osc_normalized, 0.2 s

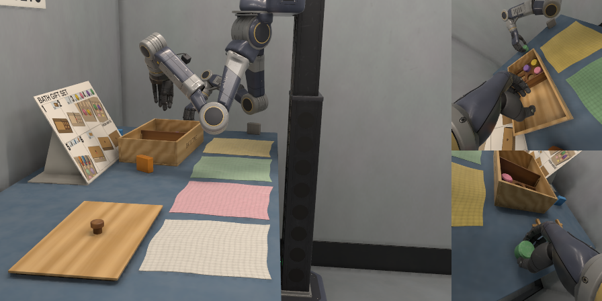R 328 -335 32, -11 9 -99, 63 77 0, 38, tips 15 21 124, 21 74 126, 4 75 125, -12 69 122, -27 70 109. L 372 141 202, 0 0 -100, 1 100 0, 30, tips 15 -24 124, 21 -69 125, 4 -69 125, -12 -70 121, -27 -72 109. Base. Camera 34 1750 475, 8 -96 -26, -100 -8 2

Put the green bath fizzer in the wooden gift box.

[0.001, 0.004, 0.087, 0.005, -0.013, -0.014, 0.52, 0.000, 0.000, 0.000, 0.000, 0.000, 0.000, 0.000, 0.000, 0.000, 0.000, 0.000, 0.000, 0.000, 0.000, 0.000, 0.000, 0.000, 0.000, 0.000, 0.000, 0.000, 0.38, 0.000, 0.000, 0.000, 0.000, 0.000, 0.000, 0.000, 0.000, 0.000, 0.000, 0.000, 0.000, 0.000, 0.000, 0.000, 0.000, 0.000, 0.000]
